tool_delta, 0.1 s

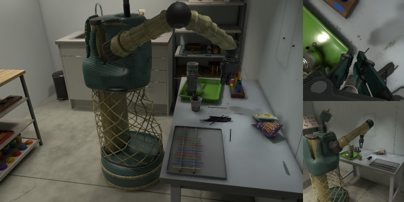R 446 614 1465, -6 99 11, 15 11 -98, 11. Base. Camera 778, -2 45 89, 100 4 0

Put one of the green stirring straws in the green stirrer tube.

R469547504500490504500 B500500500
